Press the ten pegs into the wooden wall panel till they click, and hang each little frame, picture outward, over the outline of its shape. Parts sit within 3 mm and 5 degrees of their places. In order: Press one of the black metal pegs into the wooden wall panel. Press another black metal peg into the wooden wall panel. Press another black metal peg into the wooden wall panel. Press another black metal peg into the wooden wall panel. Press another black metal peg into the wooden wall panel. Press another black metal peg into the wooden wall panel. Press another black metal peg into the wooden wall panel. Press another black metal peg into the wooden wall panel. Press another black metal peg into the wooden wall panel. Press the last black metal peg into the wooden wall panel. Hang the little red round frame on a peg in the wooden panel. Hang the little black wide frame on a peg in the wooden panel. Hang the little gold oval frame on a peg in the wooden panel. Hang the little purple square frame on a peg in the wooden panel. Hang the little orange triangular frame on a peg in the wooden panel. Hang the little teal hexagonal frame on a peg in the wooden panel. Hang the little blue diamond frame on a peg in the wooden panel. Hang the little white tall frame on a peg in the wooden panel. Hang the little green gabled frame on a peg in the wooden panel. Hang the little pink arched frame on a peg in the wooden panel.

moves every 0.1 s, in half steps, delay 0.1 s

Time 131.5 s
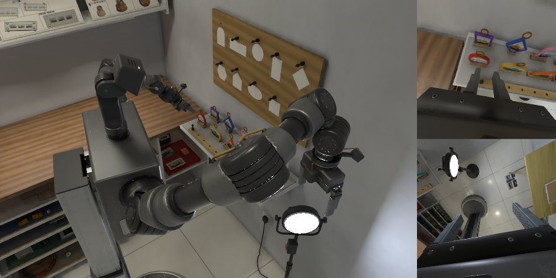C539 R570674399500600500538500407110e521607360 L470767635550580533556500417028e383682597

L486564491479500531500
L495560496480500529500e563550507
L501548498483500524500
L504532501490500518500
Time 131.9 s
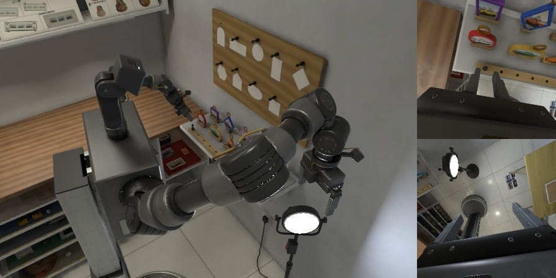C539 R570674399500600500538500407110e521607360 L467780634531593519556499417028e394691598

L503518499494500511500
hold
L498500499
hold
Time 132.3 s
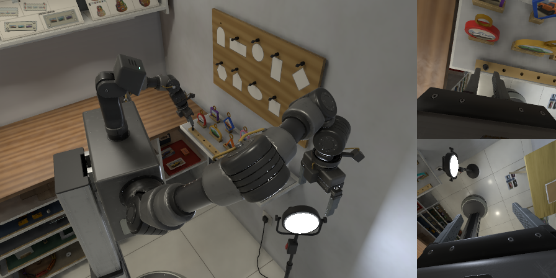C539 R570674399500600500538500407110e521607360 L468783634527595517555499417028e398694598

hold
hold
L507524504502500501497
L511548510
